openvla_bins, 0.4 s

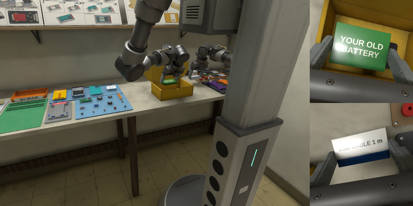R 291 -195 1305, -15 71 69, 91 -17 37, 86. L 87 -139 1104, -23 55 80, 91 -17 37, 91. Base. Camera 463, 1 -90 -44

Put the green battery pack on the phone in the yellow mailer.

128 128 128 128 128 128 182 141 163 153 128 128 128 188 128 128 128
